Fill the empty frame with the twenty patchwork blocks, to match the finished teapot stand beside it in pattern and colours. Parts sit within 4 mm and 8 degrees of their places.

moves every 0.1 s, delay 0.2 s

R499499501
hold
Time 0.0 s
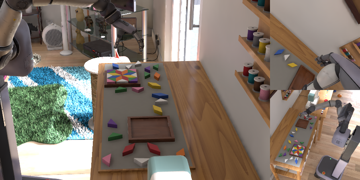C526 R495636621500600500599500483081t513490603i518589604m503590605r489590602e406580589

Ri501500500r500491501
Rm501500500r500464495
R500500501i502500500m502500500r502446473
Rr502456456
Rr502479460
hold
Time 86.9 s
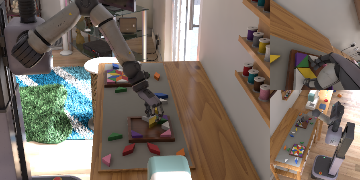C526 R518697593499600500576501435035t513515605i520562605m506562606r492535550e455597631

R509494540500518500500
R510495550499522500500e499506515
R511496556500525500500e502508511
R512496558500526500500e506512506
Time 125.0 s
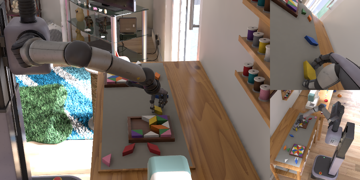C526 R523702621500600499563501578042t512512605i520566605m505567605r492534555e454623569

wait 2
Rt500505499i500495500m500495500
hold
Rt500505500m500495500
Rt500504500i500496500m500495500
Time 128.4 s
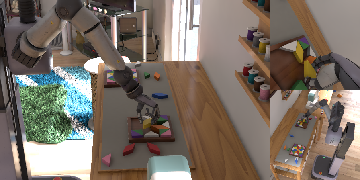C526 R511693577494598484599507508025t513519604i520558605m506557606r492535549e447589590

R499499500500501500500
hold
hold
hold
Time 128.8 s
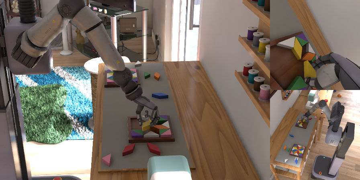C526 R511694575494598483600507504025t513519604i520558605m506557606r492535549e448589593

R499505501500497500500
R499510501499495500500
R500510504499495500500
R502506507
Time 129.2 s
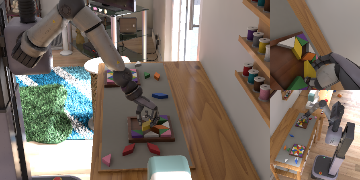C526 R511694575494598483600507505025t513519604i520558605m506557606r492535549e448589593

R502503507502498499500
R501501505504499498500
R499501500509500497500
R498502497512500495500
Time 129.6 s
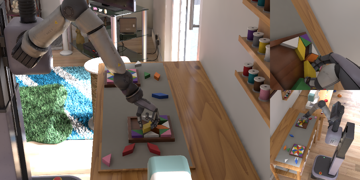C526 R512697577494598483599507509025t513519604i520558605m506557606r492535549e450591593

R498502497513500495500
R498503497511500496500
hold
R499501499
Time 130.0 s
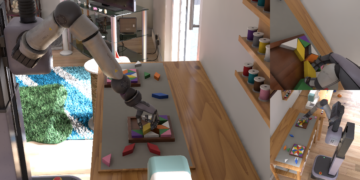C526 R511698576499600494600502509025t513519604i520558605m506557606r492535549e446593582

hold
hold
hold
hold
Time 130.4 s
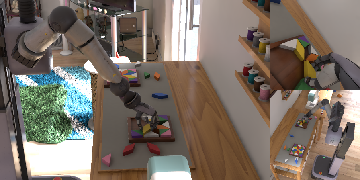C526 R511698576500600499600500510025t513519604i520558605m506557606r492535549e443595575

hold
Re505498509
Re510495517
R499500501e515493528
Re519494536
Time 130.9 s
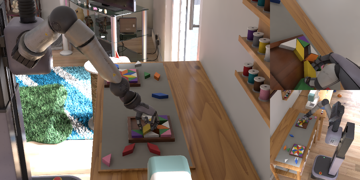C526 R511698576500600499600500509025t513519604i520558605m506557606r492535549e443595575

Re523496543
Re525499549
Rt499505499i500498500e525503551
Rt500502500i500499500m500498499e519505540
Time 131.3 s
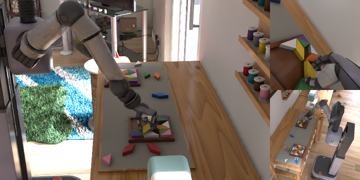C526 R511698576500600499600500509025t513520604i520558605m506557606r492535549e448593585

Rt500499500i500501500m500501500
R500499501t500498500i500502500m500502500
Rt500497500i500503500m500503500
R500497501t500495500i500504500m500504500
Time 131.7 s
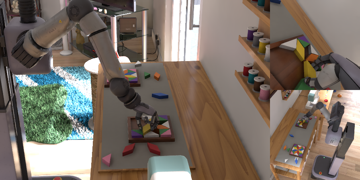C526 R511698576500600499600500509027t513519604i520559605m506558606r492535549e454594598

R499495501t500492500i500506500m500508499r500499503
R499490501r500499504
R498486500t500497500r500499505
R493487493500501500500m500501500
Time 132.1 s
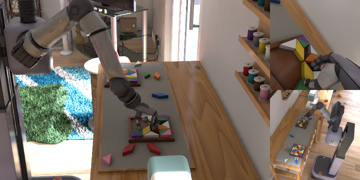C526 R511698576500600499600500509038t513513604i520564605m506564605r492534550e454594599

R484491483500502500500t500501500i500501500r500500502
R473493469500503500500r500500501
R463494457500504500500r500500501
R456494450500505500500
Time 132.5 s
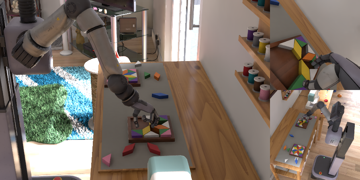C526 R509694573500600499600500508042t513512604i520566605m506567605r492534554e452591599

R452496447501506500500
R451498446501506500500
R451500445501506500500
R453502447500506500500
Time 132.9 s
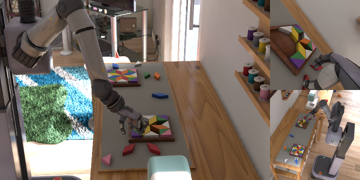C526 R496693557500600499600500503042t513512604i520566605m506567605r492534555e447589591

R456504450500505500500
R464507459500504500500
R472510469500503500500
R482509481
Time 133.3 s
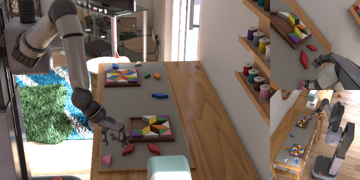C526 R482693541501600500600499497042t513512604i520566605m506567605r492534555e443590581

hold
hold
hold
hold
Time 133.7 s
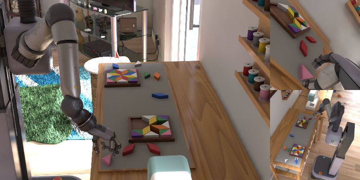C526 R476696534501600500600499495042t513512604i520566605m506567605r492534555e441593576

R500506500
R501513500
R501517500
R500517501
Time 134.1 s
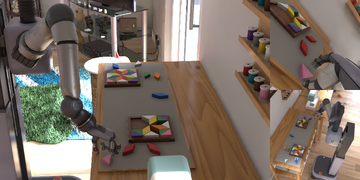C526 R476697534500600500600500495042t513512604i520566605m506567605r492534555e441594575

R500512501
hold
R500503501
hold
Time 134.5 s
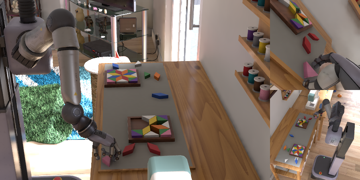C526 R476702534500600500600500495042t513512604i520566605m506567605r492534555e442597572

hold
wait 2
Rt500505500i500495500m499495500
hold
Rt500505500i500495500m500495500
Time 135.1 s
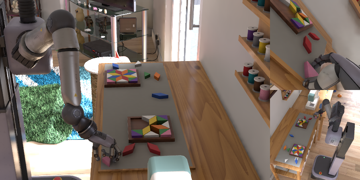C526 R476703534500600500600500495042t513512604i520566605m506567605r492534555e442598572

Rt500504500i500496500m500495500
Rt500504500i500496500m500495500
Ri500496500m500495500
Rt500504500i500496500m500495500
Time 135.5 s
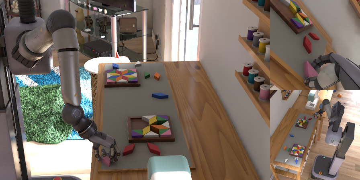C526 R476703534500600500600500495031t513517604i520561605m505561605r492534555e442598572

Rt500499500i500496500m500499500
Rt500501500i499500500
Rt500504499i500499500m500498499r500500499
R500497501r500500498
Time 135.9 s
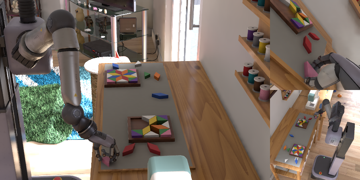C526 R476703534500600500600500495025t513519605i520557605m505557606r492534555e442597572

R500494501t500505499
R500488501r500500498
R499481501i500498499m500497499e496488508
R505476505500501500500r500501498e497485513
